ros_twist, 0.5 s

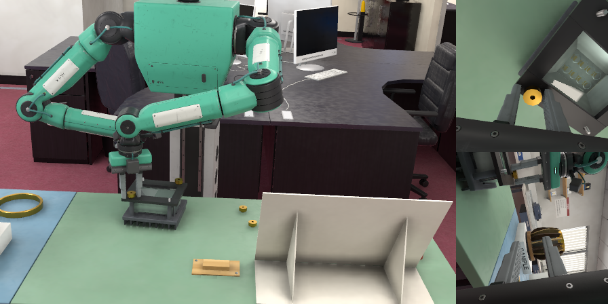R 301 -172 125, 100 0 0, 0 0 100, 30. L 545 -63 101, 0 0 -100, -45 89 0, 31. Base. Camera 2004 375 805, -93 -11 -35, -13 99 4

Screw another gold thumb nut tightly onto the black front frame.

right_twist: {linear: {x: 0.000, y: 0.000, z: 0.000}, angular: {x: 0.00, y: 0.00, z: 0.00}}
right_gripper: {position: 0.030}
left_twist: {linear: {x: 0.000, y: -0.001, z: 0.000}, angular: {x: 0.00, y: 0.00, z: 0.93}}
left_gripper: {position: 0.000}
cmd_vel: {linear: {x: 0.000, y: 0.000}, angular: {z: 0.000}}
